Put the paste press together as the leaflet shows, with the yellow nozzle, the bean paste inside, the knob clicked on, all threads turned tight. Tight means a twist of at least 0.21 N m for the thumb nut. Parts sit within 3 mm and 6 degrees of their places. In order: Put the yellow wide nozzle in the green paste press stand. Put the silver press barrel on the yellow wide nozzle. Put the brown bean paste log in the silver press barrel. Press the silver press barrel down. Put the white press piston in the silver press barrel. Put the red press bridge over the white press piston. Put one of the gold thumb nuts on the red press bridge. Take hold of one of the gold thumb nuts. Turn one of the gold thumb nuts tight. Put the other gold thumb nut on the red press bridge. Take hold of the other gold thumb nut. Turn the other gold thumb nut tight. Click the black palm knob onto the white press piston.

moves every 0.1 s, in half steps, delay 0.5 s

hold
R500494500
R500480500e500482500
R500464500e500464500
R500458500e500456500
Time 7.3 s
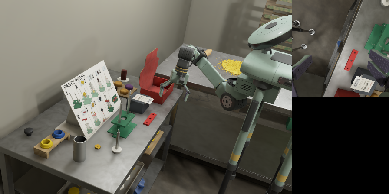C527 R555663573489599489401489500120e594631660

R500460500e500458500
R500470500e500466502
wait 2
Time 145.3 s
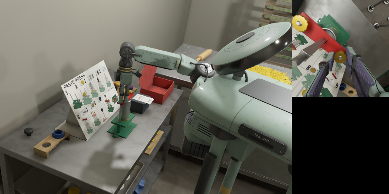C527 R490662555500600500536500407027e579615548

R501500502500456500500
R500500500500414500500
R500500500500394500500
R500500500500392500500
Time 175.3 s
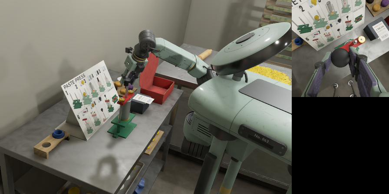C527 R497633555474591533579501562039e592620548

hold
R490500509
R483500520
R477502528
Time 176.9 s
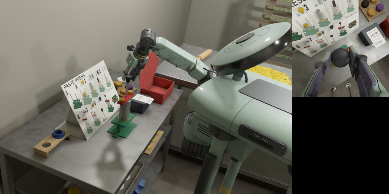C527 R495638566474591533579500562039e592623549

hold
R502514499
R500534500
R500528500e504522507
R500516500
R499504503
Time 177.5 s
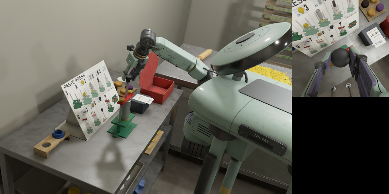C527 R495637566474591533579500562039e591623549

R499490503
R500482500
R499484498
R500490500
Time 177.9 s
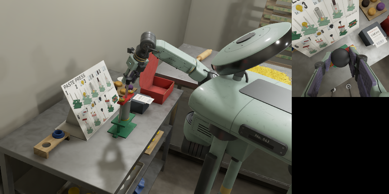C527 R495641566474590534579500562039e592626550

hold
hold
hold
R500496500
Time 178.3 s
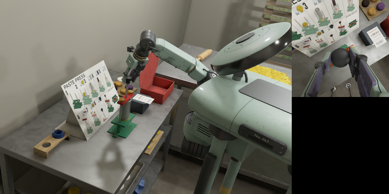C527 R495638566474591533579500562039e591624550

R500494500
R500514500
R500536500
R500530500
hold
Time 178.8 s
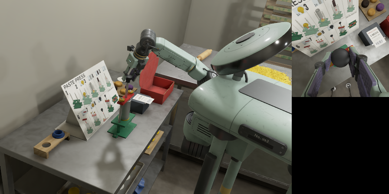C527 R495638566474591533579500562039e591624550

R499506503
R499496503
R498488501
R500484500
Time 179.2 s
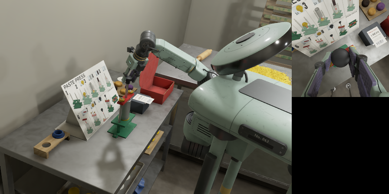C527 R495640566473590534579500562039e592626550

R500488500
hold
hold
hold
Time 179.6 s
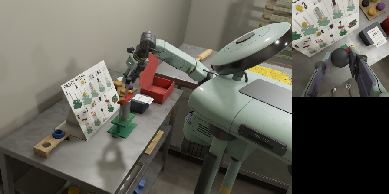C527 R495640566474591533579500562039e592625550

R500502500
R500506500
R502508499
R502506499500500500517
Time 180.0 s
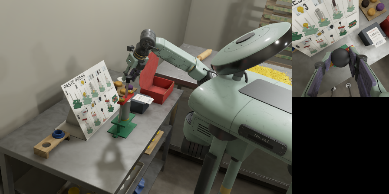C527 R495638566474591533579500562039e591624550

hold
hold
hold
hold
hold
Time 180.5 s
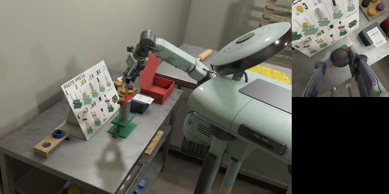C527 R495639566474591533579500562039e592625550

hold
hold
R500484500
R500466500
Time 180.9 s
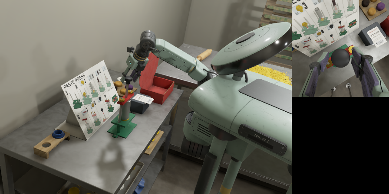C527 R495639566474591533579500562056e592625550

R503446495
R508432487
R525434467
R541448445499500498524
R549458436e522480485
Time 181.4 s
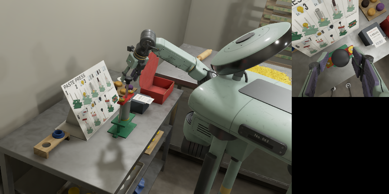C527 R495636566474591533579500562056e591623549

R546466439499500496500e522482485
R536478453e528474476
R525486467e530468470
R514492483e519480479
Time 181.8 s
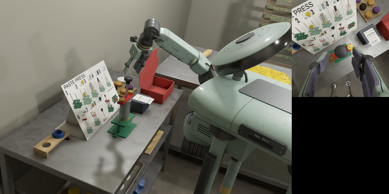C527 R500623559474591533579500562056e592616546

Re506492494
hold
hold
hold
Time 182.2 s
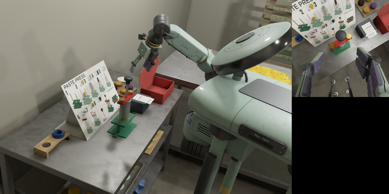C527 R508617549475591533579499562081e598610541

hold
hold
hold
hold
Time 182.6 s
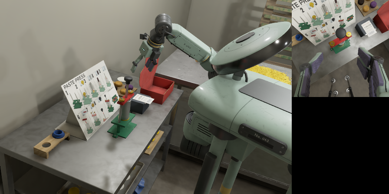C527 R509617548476591533579499562080e599609540

hold
hold
hold
hold
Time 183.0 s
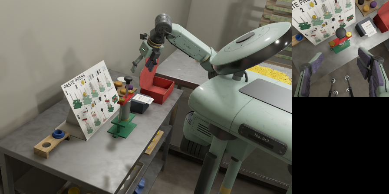C527 R509617548476591533579499562080e599609540

hold
hold
hold
hold
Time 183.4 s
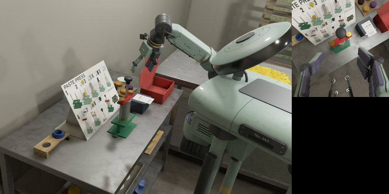C527 R509617548476591533579499562080e599609540

done
